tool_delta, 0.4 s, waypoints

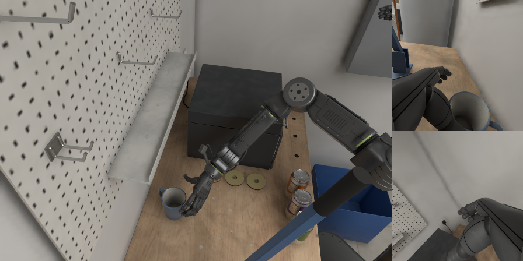R 619 380 901, -92 35 -18, -19 -1 98, 81, tips 13 -10 103, 18 89 104, 3 90 105, -11 90 102, -24 88 86. L -30 837 545, -78 62 5, 6 0 100, 81, tips 13 30 90, 18 -108 91, 3 -110 92, -11 -109 89, -25 -104 71. Camera 953, 2 70 71, 100 -2 0

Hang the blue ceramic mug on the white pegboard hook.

R500500501500500500500 L485499539502500499500t500496504i500505504m500506504r500504504l501504504
